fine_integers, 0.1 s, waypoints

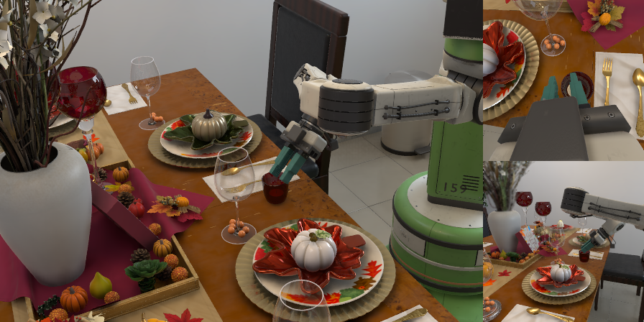R 469 -397 846, 62 -40 -68, -50 -87 6, 26. Camera 1642 11 1628, -79 -34 -51, -36 93 -6
46864,-39705,84587,25816,-6480,11014,2600

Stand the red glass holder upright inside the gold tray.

46873,-39695,82587,25853,-6478,10933,2600
